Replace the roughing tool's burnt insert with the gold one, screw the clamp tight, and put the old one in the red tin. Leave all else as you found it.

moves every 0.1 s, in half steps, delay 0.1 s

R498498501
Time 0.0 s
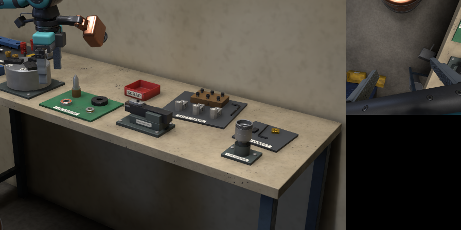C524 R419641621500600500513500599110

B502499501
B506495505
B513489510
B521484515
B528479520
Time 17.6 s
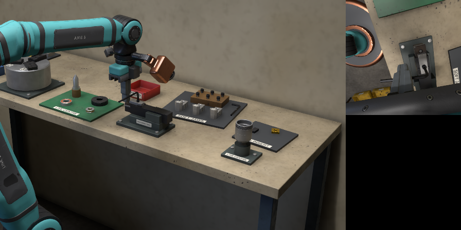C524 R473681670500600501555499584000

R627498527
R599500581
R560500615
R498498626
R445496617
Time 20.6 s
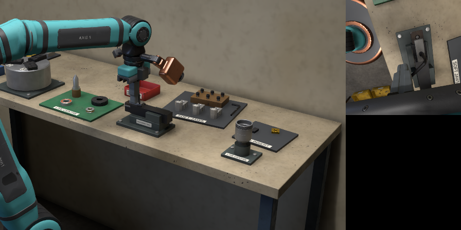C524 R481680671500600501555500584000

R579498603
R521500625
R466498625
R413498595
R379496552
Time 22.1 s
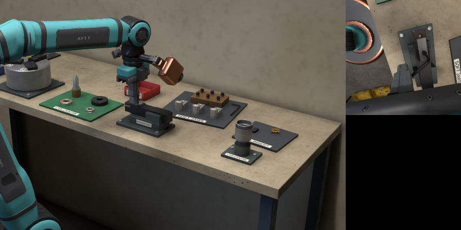C524 R475680668500600501555500584000

R497498497
R493498498
hold
hold
R497498500
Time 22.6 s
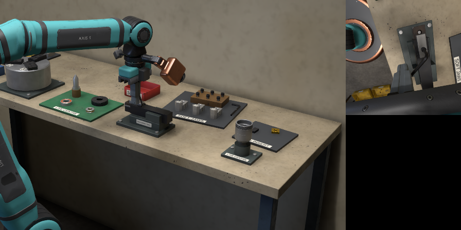C524 R475680668500600500555500584000

R485498505
R472498511
R453498528
R443498547500500500530
R453498570
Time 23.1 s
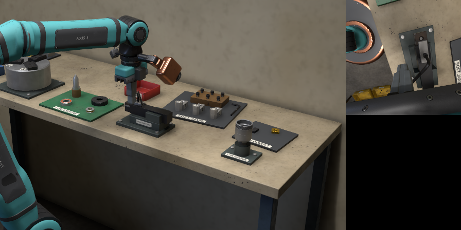C524 R469680671500600500555500584006

R471498586
R501500581
R525504563
R535512534
R530520511
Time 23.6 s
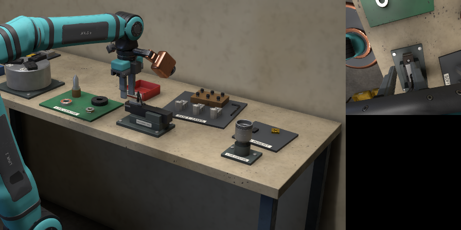C524 R469681685500600500555500584030

R519528497
R509530495
R502524496
hold
R499504498
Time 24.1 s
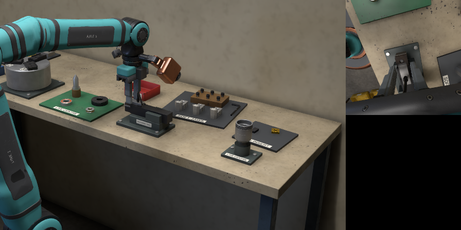C524 R471686684500600500555500584030

hold
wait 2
R499498498500498500470
hold
hold
R499498498500500500500
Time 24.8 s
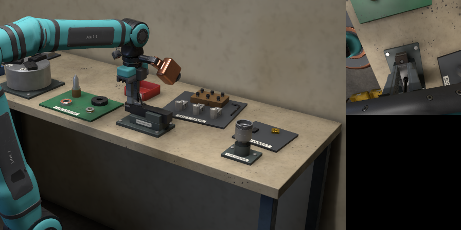C524 R471686684500600500554500584017

R499498498499500498500
R499496498489500496500
R499496498478500493500
R500494500475500493500
R499494498478500493500
R499496498485500495500
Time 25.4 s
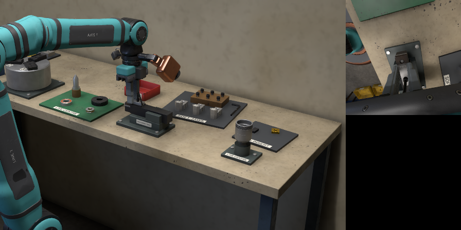C524 R472686684503599489554507584017

hold
R498496501496508498500
R500496503497520497500
R501498504500536497500
R504498505499548498500
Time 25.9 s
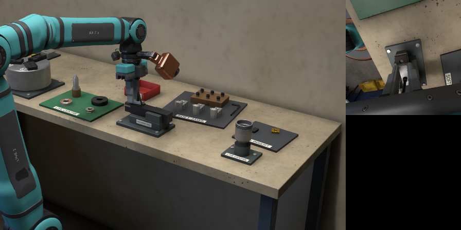C524 R472686684504599485559510580017

R505498506498560501500
R508498506497570505500
R511498506497576503500
R511498506496580501500
R512498505495580497500
